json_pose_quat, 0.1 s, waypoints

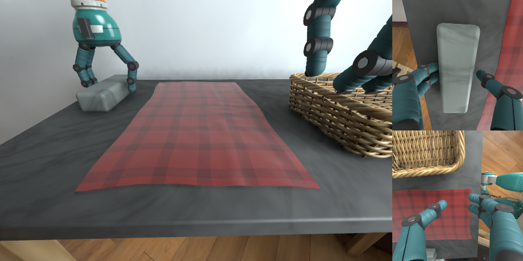R 340 -130 112, 0 -1 -100, -100 1 0, 40, tips 0 -29 146, 12 28 146, -12 28 146. L 566 202 29, 0 -1 -100, -1 -100 1, 70, tips 0 45 145, 12 -42 147, -12 -42 147. Base. Head 0 32. Camera 186 0 136, 85 0 -52, 0 -100 0
{"right": {"position": [0.340, -0.130, 0.112], "rotation": [0.003, 0.704, -0.711, 0.003], "gripper": 0.040, "thumb": [0.000, -0.029, 0.146], "index": [0.012, 0.028, 0.146], "middle": [-0.012, 0.028, 0.146]}, "left": {"position": [0.566, 0.202, 0.029], "rotation": [0.004, 1.000, -0.007, 0.001], "gripper": 0.070, "thumb": [0.000, 0.045, 0.145], "index": [0.012, -0.042, 0.147], "middle": [-0.012, -0.042, 0.147]}, "base": [0.000, 0.000, 0.000], "head": [0.001, 0.550]}

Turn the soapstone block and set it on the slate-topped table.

{"right": {"position": [0.339, -0.130, 0.112], "rotation": [0.004, 0.700, -0.714, 0.000], "thumb": [0.000, -0.029, 0.145], "index": [0.012, 0.028, 0.147], "middle": [-0.012, 0.028, 0.147]}, "left": {"position": [0.565, 0.202, 0.030], "rotation": [0.004, 1.000, -0.006, 0.002], "gripper": 0.062, "thumb": [0.000, 0.037, 0.145], "index": [0.012, -0.036, 0.146], "middle": [-0.012, -0.036, 0.146]}, "head": [-0.003, 0.541]}
